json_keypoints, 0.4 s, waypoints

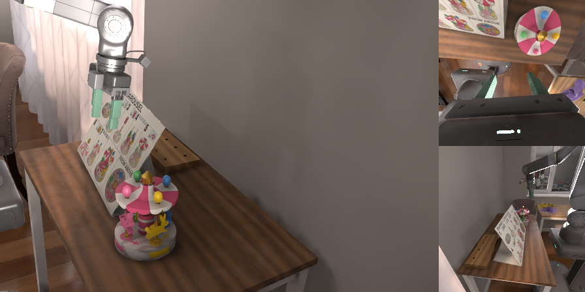R 352 -239 1131, -14 -2 -99, 17 -99 0, 68. Base. Camera 10 -1172 1570, 53 72 -45, 83 -55 10
{"arm": {"points": [368.8, -236.2, 1249.7, 344.3, -195.3, 1131.1, 359.0, -282.4, 1130.9]}, "base": [0.0, 0.0, 0.000]}

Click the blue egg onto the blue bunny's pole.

{"arm": {"points": [367.1, -235.5, 1251.1, 342.7, -194.2, 1132.6, 357.2, -281.3, 1132.1]}, "base": [0.1, 0.1, 0.000]}
